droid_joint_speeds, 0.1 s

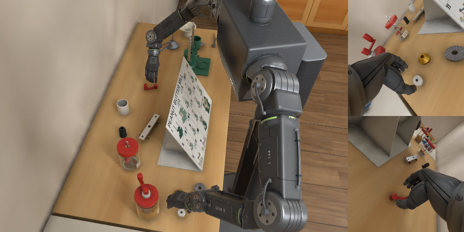R joints 4 65 -41 61 128 -57 -120, 311 -472 872, 0 0 -100, 28 96 0, 42, tips 13 12 104, 18 67 105, 3 67 105, -10 68 102, -23 69 92. L joints 22 67 -83 106 9 -14 40, 311 241 869, 0 0 -100, -70 72 0, 50, tips 13 -8 104, 18 -71 105, 3 -71 105, -10 -71 102, -23 -73 92. Torso joints 934. Base. Camera 435 767 1972, -12 -65 -75, -99 17 0

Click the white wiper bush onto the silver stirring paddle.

[0.00, 0.00, 0.00, 0.00, 0.00, 0.00, 0.00, 0.48, 0.000, 0.000, 0.000, 0.000, 0.000, 0.000, 0.000, 0.000, 0.000, 0.000, 0.000, 0.000, 0.000, 0.000, 0.000, -0.09, -0.12, 0.05, -0.20, -0.07, 0.08, 0.01, 0.49, 0.000, -0.050, 0.000, 0.000, 0.000, 0.000, 0.000, -0.010, 0.000, 0.000, 0.000, 0.000, 0.000, 0.000, 0.000, 0.000, 0.000, 0.000, 0.00]
